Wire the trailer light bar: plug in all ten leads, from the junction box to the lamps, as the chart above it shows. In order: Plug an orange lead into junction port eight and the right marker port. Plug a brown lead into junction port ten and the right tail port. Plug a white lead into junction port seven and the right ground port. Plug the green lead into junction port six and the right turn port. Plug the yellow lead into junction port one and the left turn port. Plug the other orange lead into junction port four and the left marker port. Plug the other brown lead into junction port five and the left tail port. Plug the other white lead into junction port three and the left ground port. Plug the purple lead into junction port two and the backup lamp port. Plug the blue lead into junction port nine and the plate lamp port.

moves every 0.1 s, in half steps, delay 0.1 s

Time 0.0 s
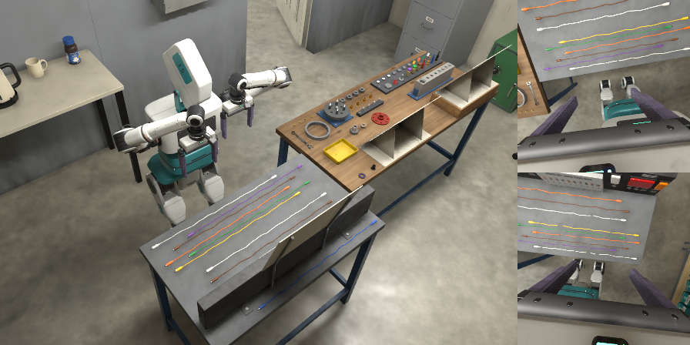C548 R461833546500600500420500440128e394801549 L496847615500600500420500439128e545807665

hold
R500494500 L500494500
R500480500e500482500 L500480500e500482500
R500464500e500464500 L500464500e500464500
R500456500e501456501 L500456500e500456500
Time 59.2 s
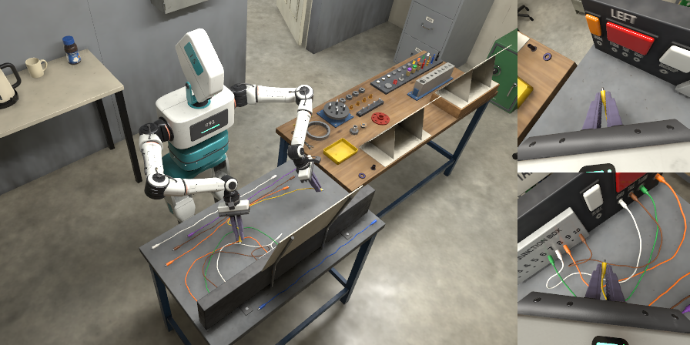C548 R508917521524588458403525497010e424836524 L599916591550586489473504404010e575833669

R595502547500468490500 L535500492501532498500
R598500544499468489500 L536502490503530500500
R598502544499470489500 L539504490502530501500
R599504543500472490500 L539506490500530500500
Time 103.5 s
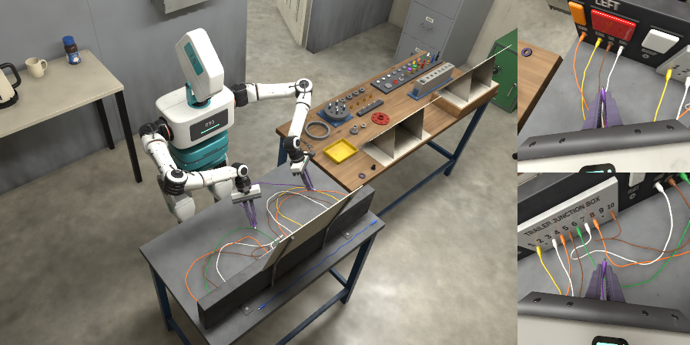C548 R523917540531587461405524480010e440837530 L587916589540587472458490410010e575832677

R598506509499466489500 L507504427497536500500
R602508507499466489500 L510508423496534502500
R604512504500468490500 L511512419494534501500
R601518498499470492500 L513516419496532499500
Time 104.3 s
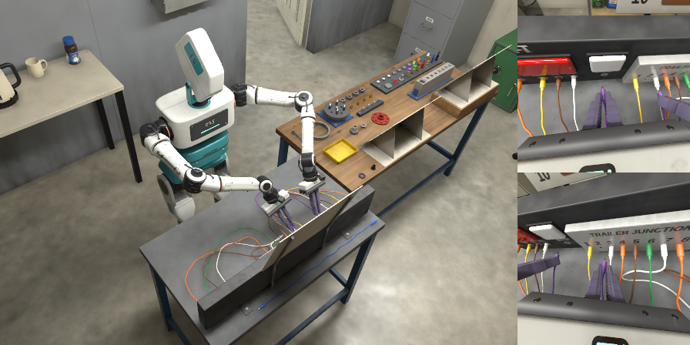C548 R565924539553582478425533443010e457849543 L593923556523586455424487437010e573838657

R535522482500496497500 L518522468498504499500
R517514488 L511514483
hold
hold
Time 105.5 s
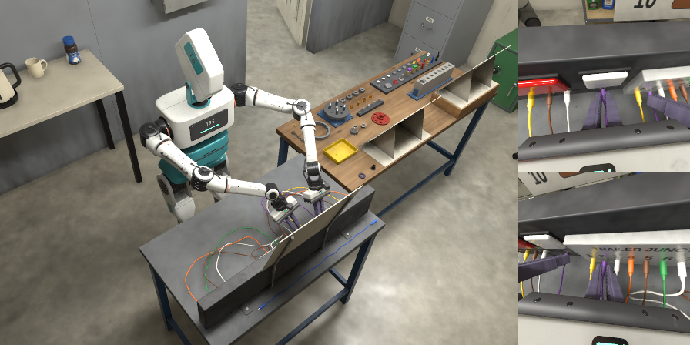C548 R571927535554582480426534442010e462853549 L597927549522586454423487438010e571842649

R514500483 L514500483
R515502481 L515498481
R514500483 L514498483
R511500486 L512498484497500498500
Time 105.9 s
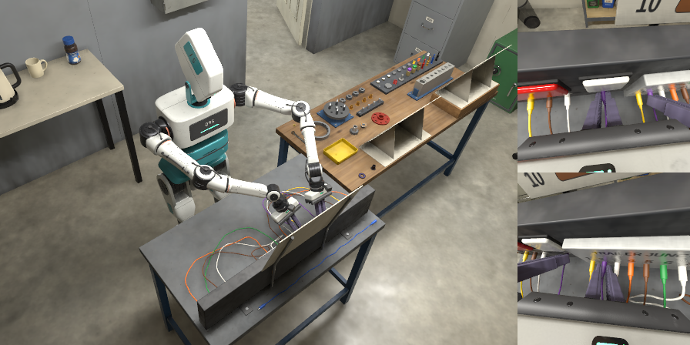C548 R572927534553582481426534442010e464854551 L598927548521587455423487438010e571843647

hold
hold
R505498494 L505498494
R500498500 L499498502e506486512
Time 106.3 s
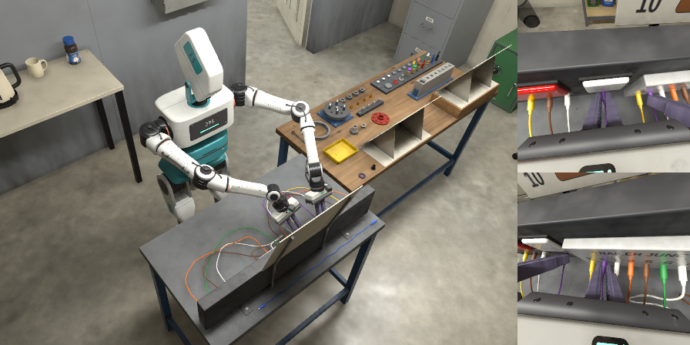C548 R572927534553582480426534442010e463854551 L598927548522587455423487438010e571842648

R498498503 L498498503
R496498502500500500514 L498500503498500499515
R500498500500500500509 L497500500500500500509
R501500498 L500500500
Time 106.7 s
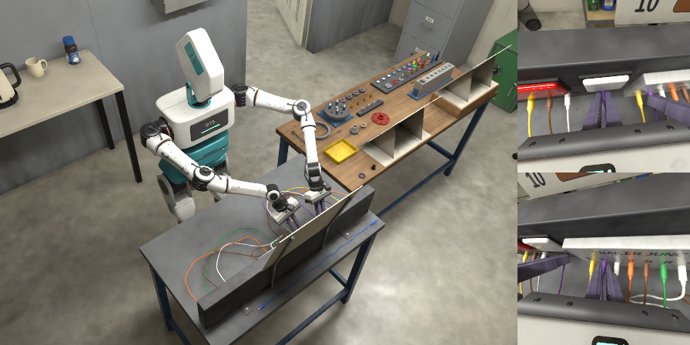C548 R572927534554582479426534442010e463853550 L598927548523586454423487438010e571841649

hold
L501500498
hold
hold
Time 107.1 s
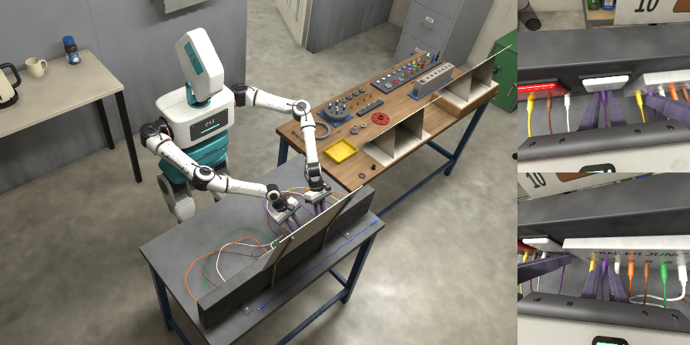C548 R572927534554581479426534442019e463853550 L598927548522586454423487438019e571841648

hold
hold
R482480504 L494480513
R464460507502502501500 L488458528502498501500
R442448505502504504500 L482444539502496501500
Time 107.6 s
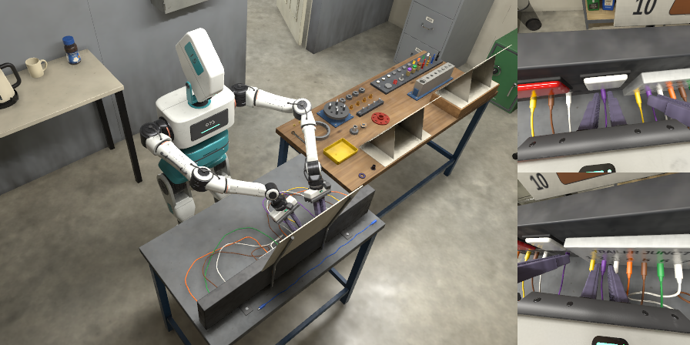C548 R568922535554582479426534442019e459849545 L596922551522586454423487438019e572838652

R426448503501506508500 L477446545504492501500
R413452497501510511500 L475454551506488502500
R403460494503514512500 L475460554508486503500
R396468489503516515500 L475468554509484505500
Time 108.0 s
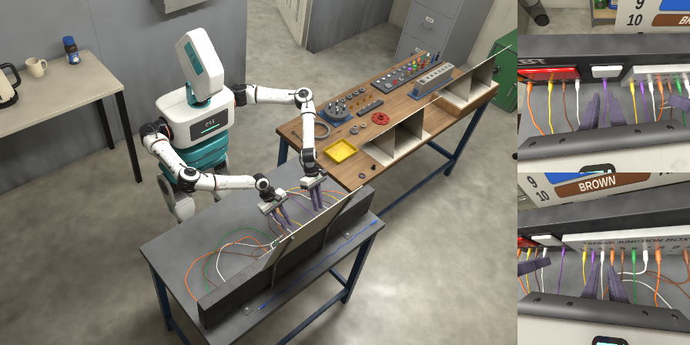C548 R550912534547585476420530448019e446839534 L591911562525588459428488431019e574831662

R394474485504516518500e446456472 L473476553511482506500
R392482481504518518500 L473484553511482506500e498476519
R392486478504518518500 L476488553512482504500
R391488477504518518500 L476488550512480504500
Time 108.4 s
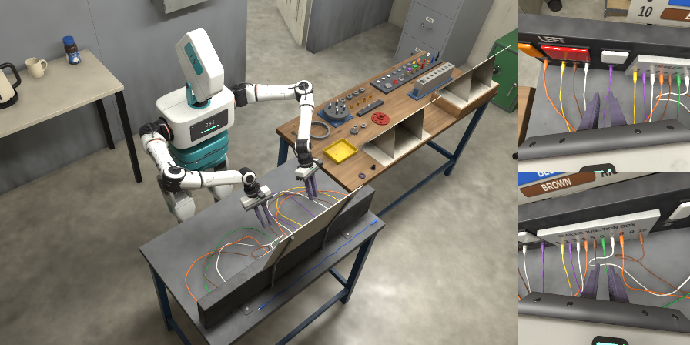C548 R526907530533590473411520459019e434831528 L585906574527591469439491421019e574826667

R389490479504518518503 L475492551511480506503
R391492480502518517500 L475492551509482505500
R392492481502516517500 L473492550509484502500
R392490481503514515500 L473494550508486503500
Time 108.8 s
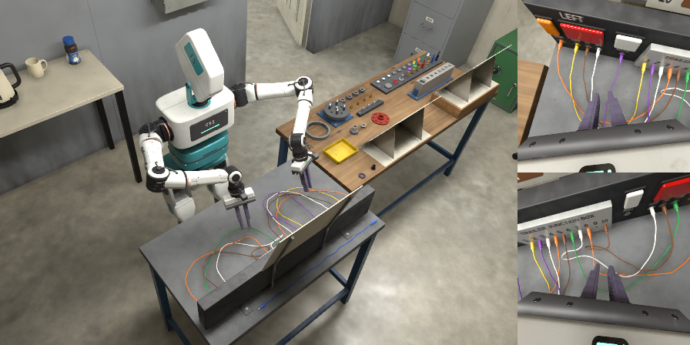C548 R503905526519594471405510471019e419827524 L580905585528594479451495413022e573824671

R391490480503512512503 L474494549508488503500
R391492483501510511500 L473492550508490503500
R393492484501510511500e416492500 L473490550506492502500
R396492484501508508500e413492507 L475492551504492501500e498492529
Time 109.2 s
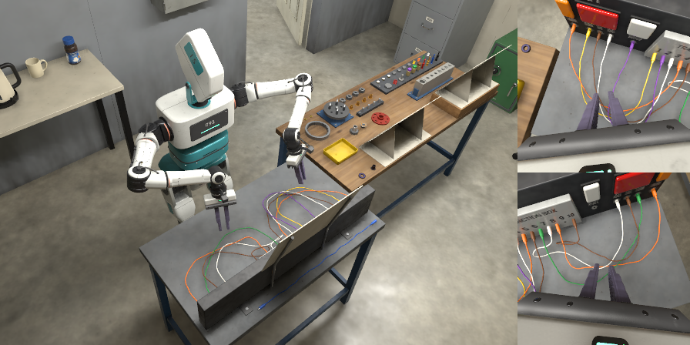C548 R479903522510595471402504479022e401825523 L574903596528595485458498409022e573823677

R397492485502506507500 L474494549503494502500
R407492488 L475494544503496502500
R420494488501504506500 L479494539
R436496490 L485496532
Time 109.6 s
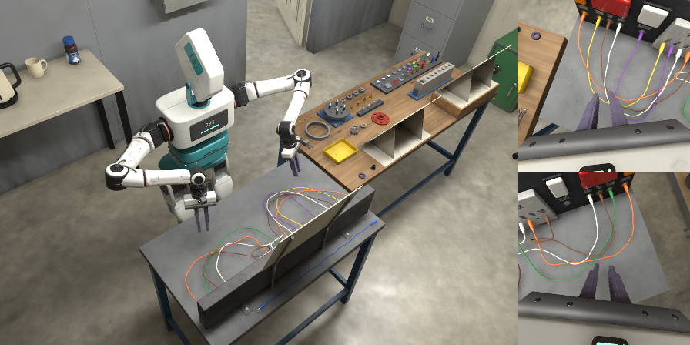C548 R459901519506596471402501482022e382827526 L568901606527595488461499408022e573823685

R452496493 L490498523
R474498497 L493498512
hold
L500502500
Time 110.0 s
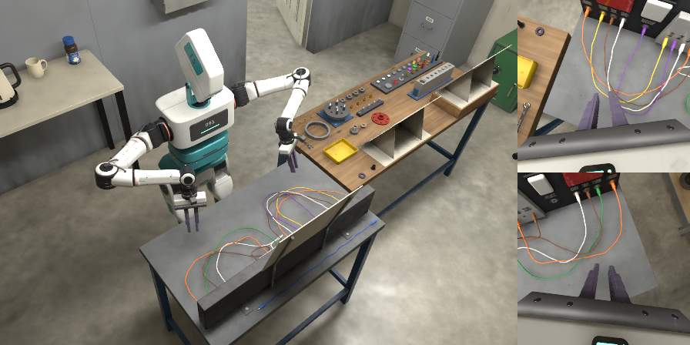C548 R452901518505596471402500483022e375828528 L566901609527595488461499408022e572824687

R501500498500500500500
R498500499
hold
hold
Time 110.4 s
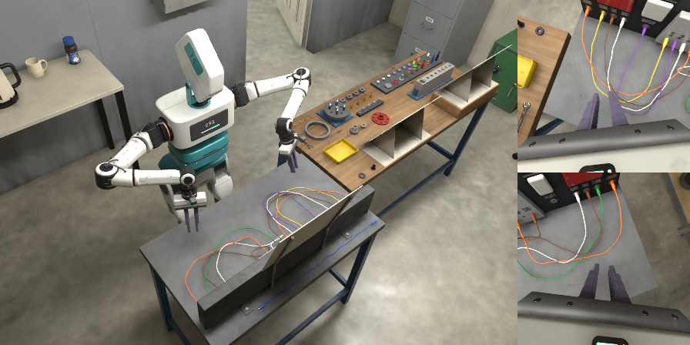C548 R452901518505596471402500483022e375828528 L566901609527595488461500408022e572824687

B500500503
B500500508
B500500514
B500500519
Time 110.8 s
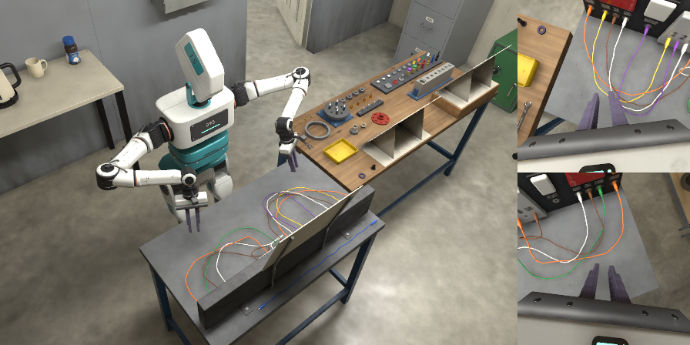C548 R455901518506596471402500480022e377828527 L567901612527595489463500407022e571824690

B500500525
R502500501 L502500501500498500500 B500500531
B500500536
B500500540
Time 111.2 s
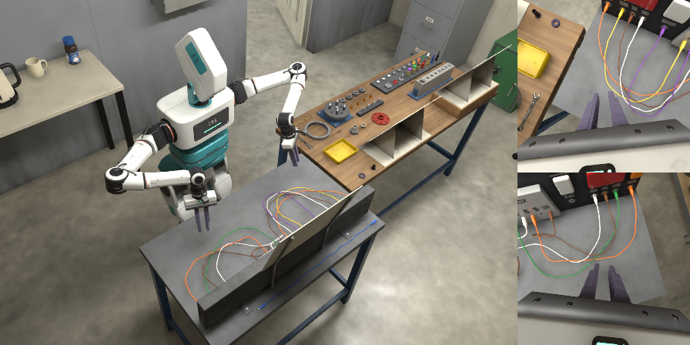C548 R467901520508596472404500471022e389828521 L570901624528595492473500404022e567824702

B500500545
R501500499 L499500501 B500500550
B500500555
R501500502 B500500559
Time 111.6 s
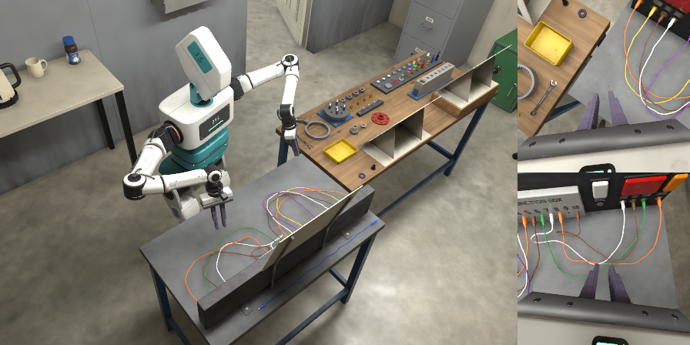C548 R487901525512596474410500457022e409828514 L572901644529595496488500401022e557824720

B500500563
B500500566
L501500502 B500500569
B500500573
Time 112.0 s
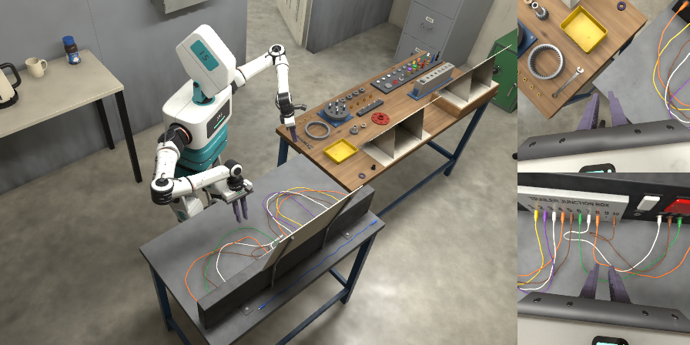C548 R510901536517596477420500440022e437828510 L570901670530595502508500400022e539824742

B500500576
B500500578
B500500579
B500500581
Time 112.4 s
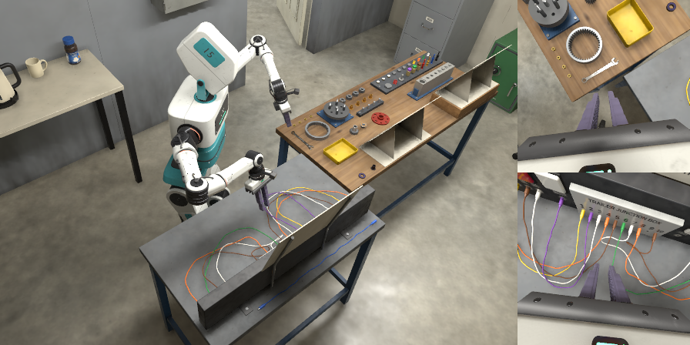C548 R535901556523596482437500422022e470828513 L561901700528595509532499405022e514824762

B500500582
B500500583
B500500584
B500500584
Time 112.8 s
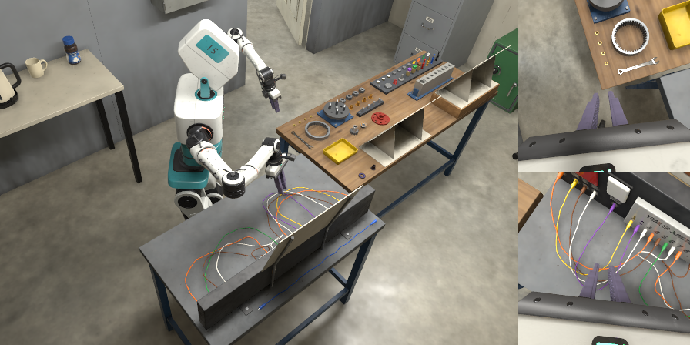C548 R555901582526596488459500409022e503828524 L543901728525595516555499416022e482824777

B500500584
B500500583
B500500582
B500500580
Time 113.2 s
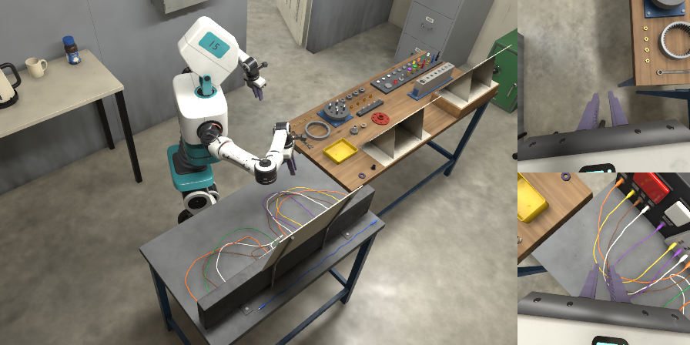C548 R568901613529596495484500401022e533828543 L519901751520595522575499433022e447824782

B500500578
B500500576
B500500574
B500500571
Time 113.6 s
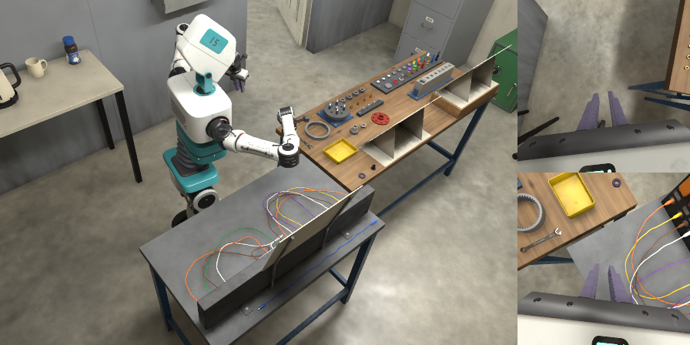C548 R572901644529596502508500400022e554828568 L492901766514595526588499453022e415824779

B500500567
B500500564
B500500560
B500500556
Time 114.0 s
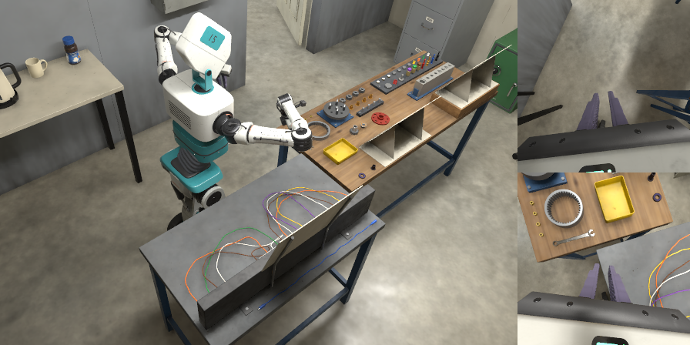C548 R570901669528596508527500404022e568828591 L467901773509595528596499471022e389824771

B500500552
L501500499 B500500547
B500500542
B500500537
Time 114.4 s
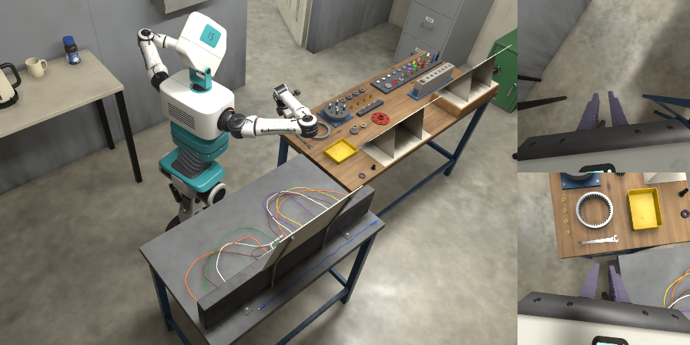C548 R565901688527596512541500409022e575828610 L448901775505595529599499486022e371824762

B500500532
R502500499 B500500527
B500500522
B500500516
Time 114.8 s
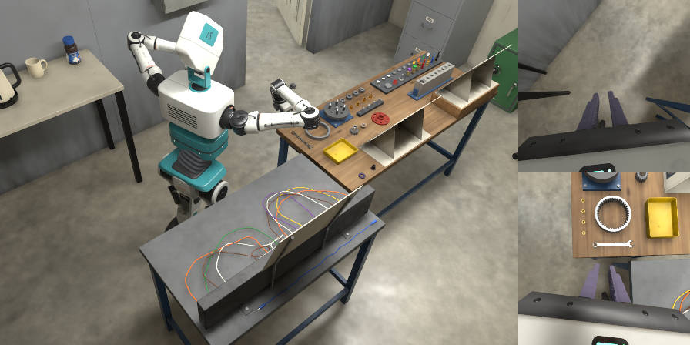C548 R561901698526596514549500413022e577828622 L437901775502595530600500495022e361824755

R501500497 L503500501 B500500510
hold
R500500500 B493500501
B480500500
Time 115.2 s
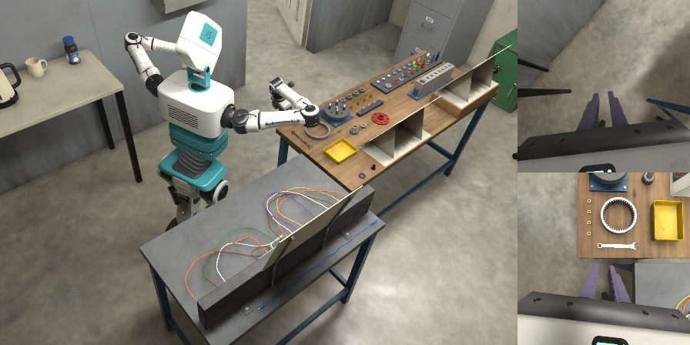C548 R560901700525596515551500414022e577828623 L435901775501596529600500497022e359824753

B464500500
B453500500
B447500500
B448500500
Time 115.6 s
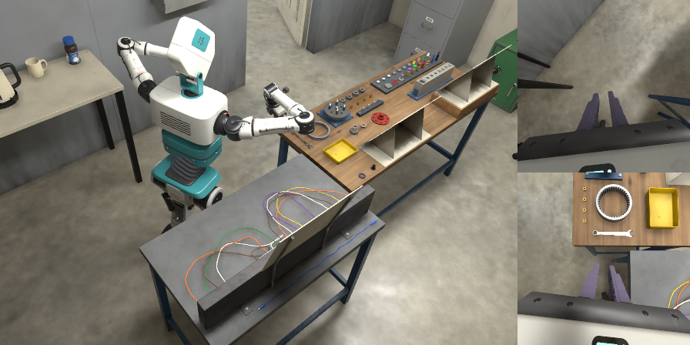C548 R550901683525596515551500414022e567828607 L425901758501596530600500496022e350824736

B455500500
B468500500
B484500500
B497500498
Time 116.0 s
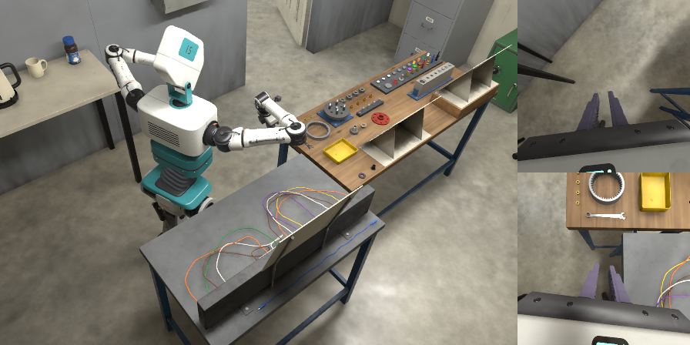C548 R542900669526595515551500414022e560828594 L417900745502595530600499496022e342824723

B502500490
B502500479
L501498497 B500500469
R501500497 B499500460
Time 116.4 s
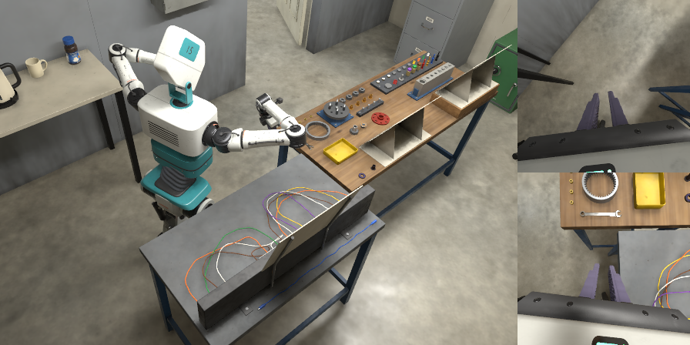C548 R546901664526596513546500411022e558828586 L425901746503596529600500491022e349824729

L503500501500502500500 B499500451
R502500499 B500500443
B500500437
R500500497 B500500431
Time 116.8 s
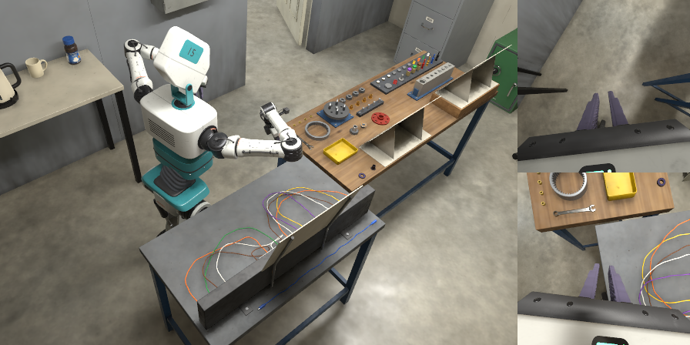C548 R552901642528596509530500404022e551828564 L447901744508596528596500473022e369824740

B499500427
B499500424
B500500423
B501500422
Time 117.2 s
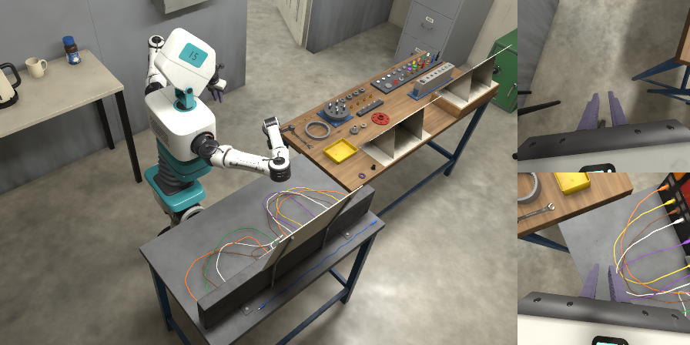C548 R554901612529596502507500400022e535828535 L476901735515596526587500451022e399823750

B500500424
B500500426
B500500430
B500500435
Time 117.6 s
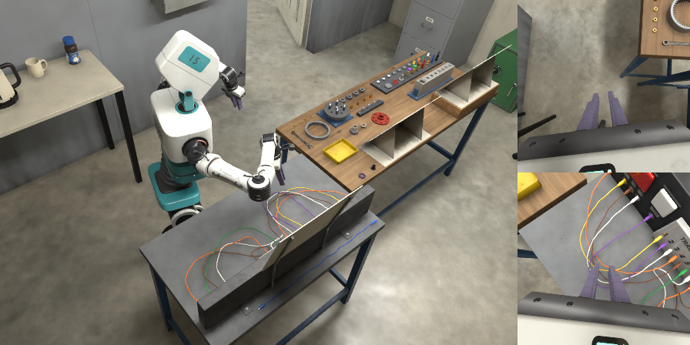C548 R550901582529596495484500401022e514828512 L502901721520596522574500433022e430823752

B500500442
B500500450
B500500458
R502500502 B500500467
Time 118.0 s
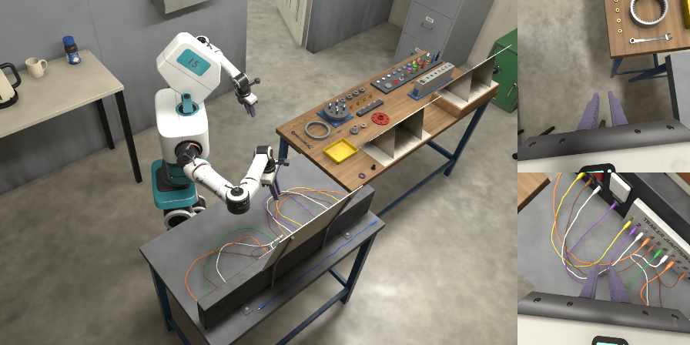C548 R542901563528596491468500405022e496828500 L517901707523596518562500422022e452823750

B500500476
L498500502 B500500487
R500500502
hold
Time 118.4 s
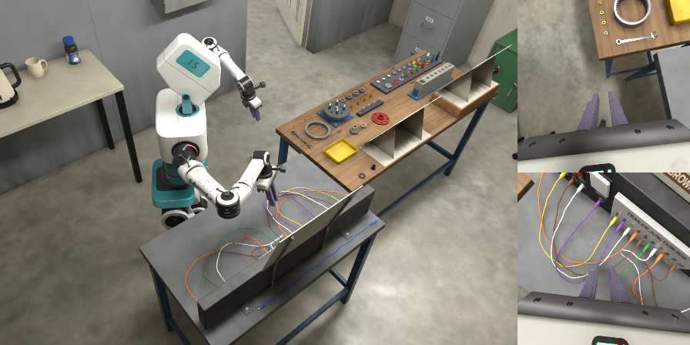C548 R540901558527596490464500407022e491828497 L521901703524596517558500419022e458824748

hold
hold
R482504480502508502500
R461508457504518502500
